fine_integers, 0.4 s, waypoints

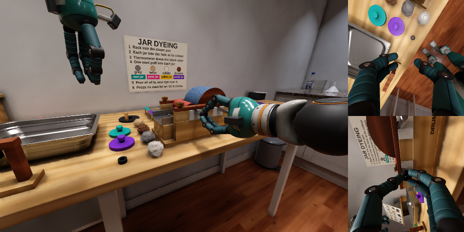R 537 -166 977, 93 32 -19, -18 -5 -98, 8, tips 0 -13 144, 12 13 146, -12 11 147. L 506 120 1086, 5 2 -100, -75 -66 -5, 33, tips 0 26 145, 12 -25 147, -12 -25 147. Base. Head -9 17. Camera 200 -14 1083, 94 -15 -30, -15 -99 0
53668,-16643,97721,-14997,10788,-8769,819,0,-1341,14369,1151,1277,14631,-1151,1099,14662,50647,12022,108605,-28321,12724,-627,3336,0,2569,14501,1151,-2480,14653,-1152,-2476,14693,0,0,0,-1544,3004

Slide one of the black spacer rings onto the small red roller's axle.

53750,-16484,97740,-15932,11445,-7997,3,0,-639,14102,1151,665,14376,-1152,326,14326,50649,12021,108607,-28323,12726,-630,3359,0,2580,14498,1151,-2492,14647,-1151,-2557,14693,-5,2,0,-1548,3004
